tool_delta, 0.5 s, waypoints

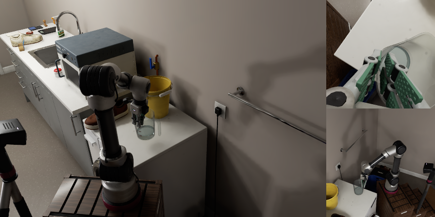R -180 898 1265, -17 97 18, 55 -7 84, 10. Camera 1089, -3 54 84, 100 5 0

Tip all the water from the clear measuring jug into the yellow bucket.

R509576464500479491490
